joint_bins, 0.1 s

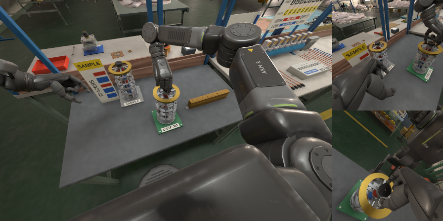R joints 99 26 -102 70 126 -111 -133, 447 -172 299, 0 0 -100, -100 1 0, 29, tips 15 16 124, 15 77 126, 6 44 74, -10 41 66, -22 39 59. L joints 62 53 -46 98 97 -70 16, 483 184 341, -25 -44 -86, -87 50 0, 28, tips 15 -17 124, 15 -77 125, 6 -44 74, -10 -40 66, -22 -39 60. Torso joints 341. Base. Head -21 54. Camera 66 -24 682, 53 -21 -82, -36 -93 1

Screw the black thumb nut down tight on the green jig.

128 128 128 128 128 128 128 78 128 128 128 128 128 128 128 128 128 128 128 128 128 128 128 128 128 128 128 128 128 128 75 128 128 128 128 128 128 128 128 128 128 128 128 128 128 128 128 128 128 128 128 128
